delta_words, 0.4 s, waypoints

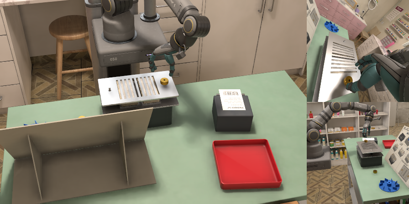R 26 783 1113, -1 100 -2, -86 0 51, 52, tips 12 7 104, 20 71 106, 5 71 105. Base. Camera 1748, 0 64 77, 100 0 0

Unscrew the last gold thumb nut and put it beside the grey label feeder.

R right 8 down 20 away 8 tipaway 1 cw 6 tipright 1 close 1t500500500i500500500m500500500 B500500500
